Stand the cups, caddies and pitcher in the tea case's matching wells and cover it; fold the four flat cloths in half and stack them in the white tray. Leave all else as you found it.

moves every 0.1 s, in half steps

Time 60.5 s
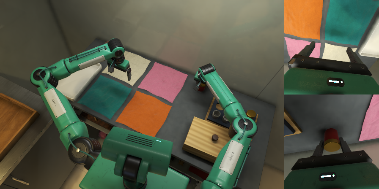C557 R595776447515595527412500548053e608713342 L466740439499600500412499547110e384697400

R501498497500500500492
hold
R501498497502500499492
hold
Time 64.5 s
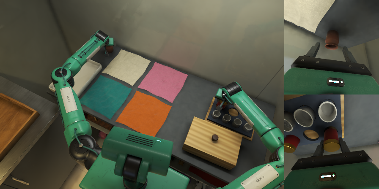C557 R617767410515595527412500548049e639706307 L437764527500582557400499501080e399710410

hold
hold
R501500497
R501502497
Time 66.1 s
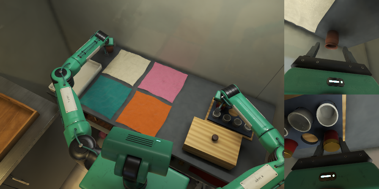C557 R617773410515595527412500548049e639708307 L437763527500582557400499501080e399710410

hold
hold
R501500497501500502515
R501498497
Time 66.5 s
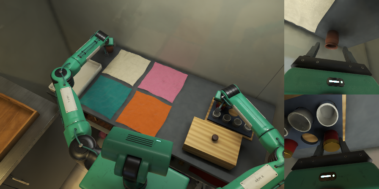C557 R617773410515595527412500548059e639708307 L437763527500582557400499501080e399710410

hold
R499496498500500500500
hold
R501498497
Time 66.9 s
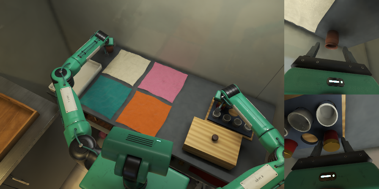C557 R617773410515595527412500548064e639708307 L437763527500582557400499501080e399710410

hold
hold
R501490497 L501498497
R501478497 L500500500
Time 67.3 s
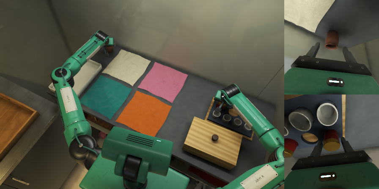C557 R617771410515595527412500548064e639708307 L437764527500582557400499501080e399710410

R501460497 L501504502
R500446496 L500508504
R496434489 L500510504
R491430477498500501500 L500512504
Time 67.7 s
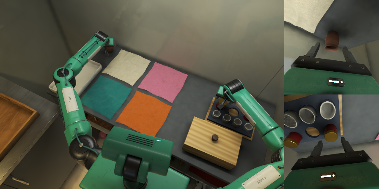C557 R616759409515595527412500548064e639703306 L437766528500582557400499501080e401711411

R482446455495500503500 L501510506
R475468435491500505497e512478470 L501510506
R472482426490500506500 L501510506
R470488422487500505500 L500512507
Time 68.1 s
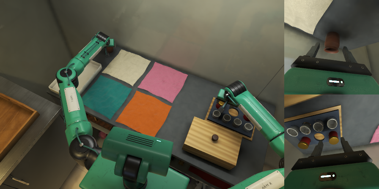C557 R611752395511597521412500548061e642698299 L437769530500582557400499501080e404713412

R470492422487500505500 L500512507
R470492422490500506500 L501512506
R469492421490500506500 L501510506
R469492421490500506496 L499510505
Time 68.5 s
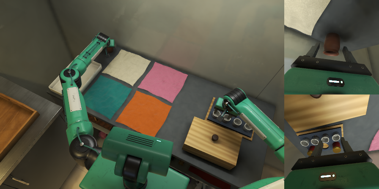C557 R604750379507599513412500548059e645698290 L437773533500582557400499501080e407715413

R467492422490500506500e510494466 L500512507
R467492422490500506500e508492467 L500512507
R470492422488500507500 L501512506
R471492424488500507500 L500510504502498499497
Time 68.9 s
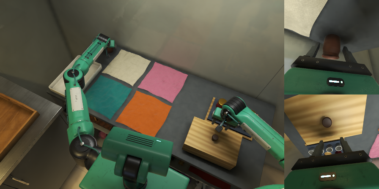C557 R597749362503600506412500548057e647696282 L437776535500582557400499501080e411717414

R473492432490500506500 L501508506
R477494442491500505497 L499508505500500500500
R484496461495500503497 L499506503
R491496477
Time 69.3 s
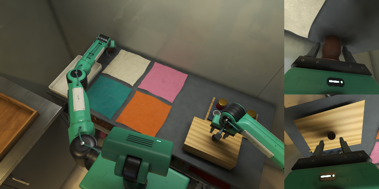C557 R592748351500600501412500548054e648697276 L437778536500582557400500501077e414719415

R496496489498500501500 L501498497
hold
hold
hold
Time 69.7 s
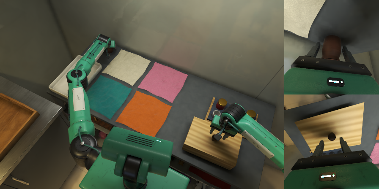C557 R592747351500600500412500548054e648697276 L437778536500582557400500501077e414719415

hold
hold
L501496497500500500460
L501496497500500500460
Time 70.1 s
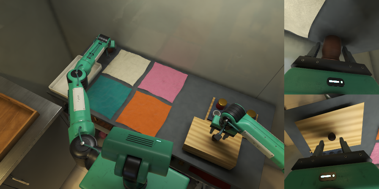C557 R592747351500600500412500548054e648697276 L437778536500582557400500501066e414719415

L501498497500500500460
L500498496500500500460
L500498496500500500490
L500498496500500500490
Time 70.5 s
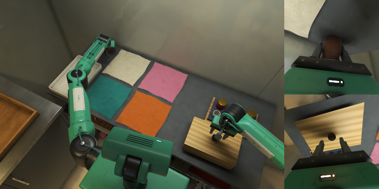C557 R592747351500600500412500548054e648697276 L437778536500582557400500501058e414719415

L500498496500500500490
hold
hold
hold
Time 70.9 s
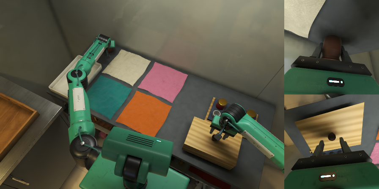C557 R592747351500600500412500548054e648697276 L437778536500582557400500501058e414719415

hold
L500488496
L500474493
L500450488e487472498
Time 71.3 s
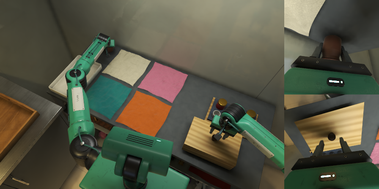C557 R592747351500600500412500548054e648697276 L437775536500582557400500500058e413718415

L504434484e481464495
Re498494504 L518424471500504500500e472462491
L538428459500506500500
L555450451500510500500
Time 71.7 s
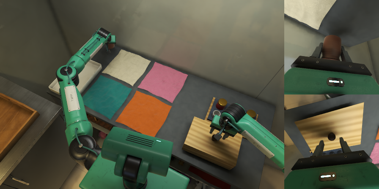C557 R592747351500600500412500548054e648696276 L442760529502582557400500504058e405709412

L569476447500514500500
L578488447500516500500
R501500497 L578494444500514500500e497488499
L580494443500514500500
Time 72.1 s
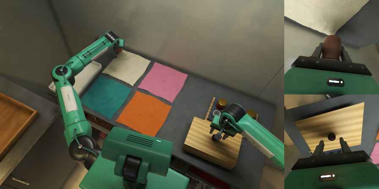C557 R592748351500600500412500548054e648696276 L459759518508582557401499514058e401707410

L579492441500516500500
L576492443499516498500
L571494448499514498500
L573496447500514500500e516496507
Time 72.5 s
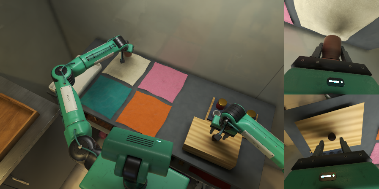C557 R592747351500600500412500548054e648696276 L476758506515582556403500526058e401706410

L578494444500514500500e521488508
L580492443500514500500
L578494444500514500500
L575494446500514500500
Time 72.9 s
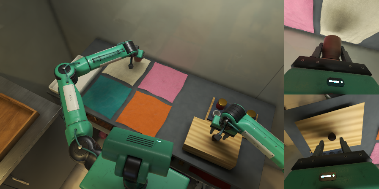C557 R592747351500600500412500548054e648696276 L493757494520582554407499536058e405704412

L572494445500514500500
L572496445499514498500e532494511
L577494445499514498500e540490513
L578494444500514500500e542492512
